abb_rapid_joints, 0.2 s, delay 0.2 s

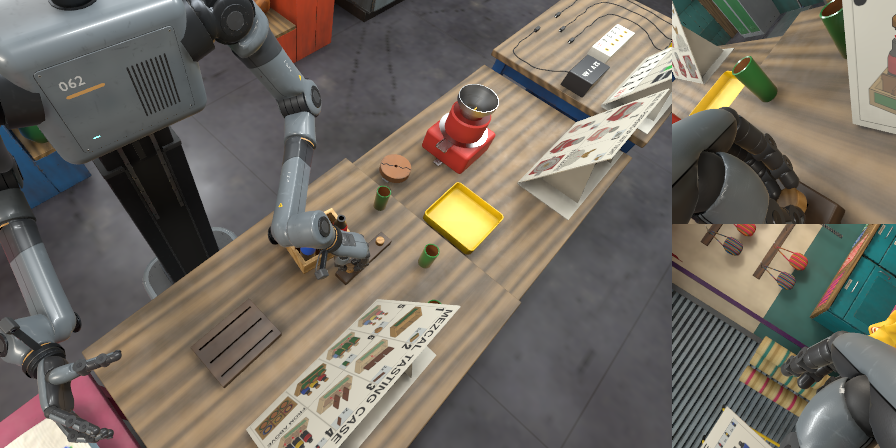R joints -30 12 1 101 -32 33 138, 459 -284 218, 60 79 14, 80 -60 0, 96, tips 17 -13 122, 29 106 123, 6 107 125, -18 107 121. L joints 7 33 -42 101 -6 -96 110, 479 262 47, 1 -1 -100, -40 -92 1, 13, tips 17 -33 123, 25 -63 125, 6 -63 124, -13 -40 63. Torso joints 818. Camera 748 -97 979, -35 38 -86, 63 78 8
T_ROB_R: MoveAbsJ [-29.9,12.4,1.1,100.9,-31.7,33.3,138.1], vmax, fine, tool0;
T_ROB_R: g_MoveTo 96.0;
T_ROB_R: Set_thumb [16.9,-12.7,121.9];
T_ROB_R: Set_index [29.1,106.0,123.5];
T_ROB_R: Set_middle [5.6,107.0,124.6];
T_ROB_R: Set_ring [-18.0,106.8,121.1];
T_ROB_L: MoveAbsJ [6.9,32.8,-42.0,101.1,-5.6,-95.8,110.1], vmax, fine, tool0;
T_ROB_L: g_MoveTo 13.1;
T_ROB_L: Set_thumb [16.7,-33.3,123.0];
T_ROB_L: Set_index [25.0,-63.2,124.5];
T_ROB_L: Set_middle [5.6,-62.6,124.2];
T_ROB_L: Set_ring [-13.2,-40.3,63.2];
Set_torso [817.8];

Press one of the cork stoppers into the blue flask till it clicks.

T_ROB_R: MoveAbsJ [-30.0,12.5,1.1,101.3,-31.7,33.1,138.3], vmax, fine, tool0;
T_ROB_R: Set_thumb [16.8,-12.7,121.9];
T_ROB_R: Set_index [29.1,105.9,123.5];
T_ROB_L: MoveAbsJ [4.8,38.0,-41.5,114.1,-4.5,-100.0,104.9], vmax, fine, tool0;
T_ROB_L: g_MoveTo 0.0;
T_ROB_L: Set_thumb [19.7,-55.9,114.2];
T_ROB_L: Set_index [24.0,-50.9,120.6];
T_ROB_L: Set_middle [5.6,-52.3,119.6];
T_ROB_L: Set_ring [-13.2,-40.4,59.0];
Set_torso [816.0];
